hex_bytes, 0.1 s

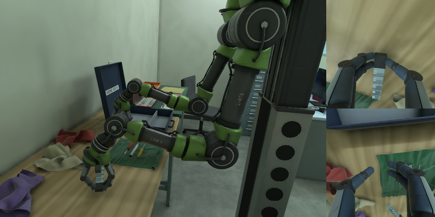R -210 448 1044, -1 100 -9, 99 0 -17, 30, tips 0 -24 145, 12 23 146, -12 23 147. L -205 492 601, 1 100 0, -97 1 -25, 22, tips 0 19 145, 12 -20 147, -12 -20 147. Base. Camera 1356, 1 31 95, 100 -5 0

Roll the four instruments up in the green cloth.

800800800800800800C438008008008008008008008008007647707F0803804853F14800800800800800800800800800800800800
